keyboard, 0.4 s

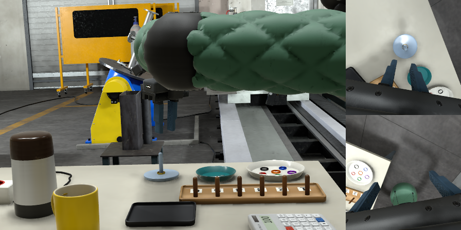R 437 146 1453, 0 100 0, 84 0 55, 110. L -29 246 1289, -7 100 7, 73 0 68, 30. Camera 381, -1 17 99, 100 4 0

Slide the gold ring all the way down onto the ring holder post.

esc
